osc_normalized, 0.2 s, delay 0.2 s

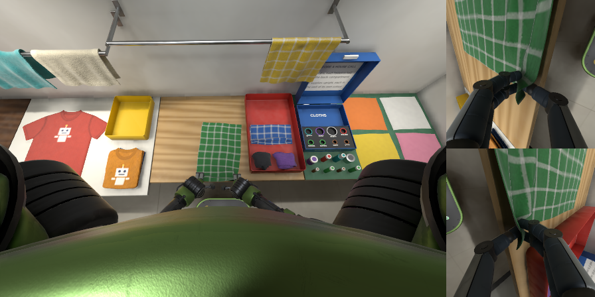R 292 -75 32, 65 1 -76, 76 0 65, 0, tips 0 -6 145, 12 4 148, -12 4 147. L 296 126 31, 64 0 -77, -77 0 -64, 0, tips 0 3 142, 12 -6 145, -12 -7 145. Base. Head 0 69. Camera 87 0 1016, 36 0 -93, 0 -100 0

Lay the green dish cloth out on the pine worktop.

[-0.011, 0.002, 0.003, 0.000, 0.000, 0.000, 1.00, 0.000, -0.113, 0.044, 0.000, 0.114, 0.032, 0.000, 0.103, 0.032, -0.008, 0.003, 0.005, 0.000, 0.007, 0.000, 1.00, 0.000, 0.104, 0.040, 0.000, -0.081, 0.029, 0.000, -0.082, 0.029, 0.000, 0.000, 0.000, 0.000, 0.000]
